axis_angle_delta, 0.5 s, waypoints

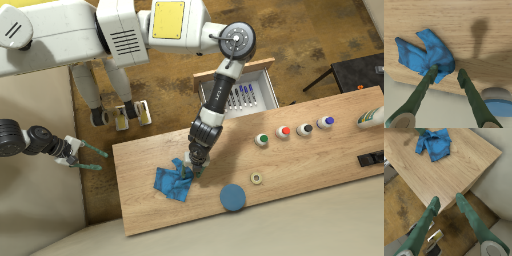R 487 42 362, 31 45 -84, 82 -57 0, 40. L 620 394 279, 35 -24 -90, 21 96 -18, 50. Camera 629 394 1238, -21 5 -98, 22 97 0

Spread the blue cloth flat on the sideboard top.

right position: 0.0 0.0 0.0
left position: -1.1 1.1 6.3; rotation: 0.35 -0.22 -0.91 13.3; gripper: 4.3
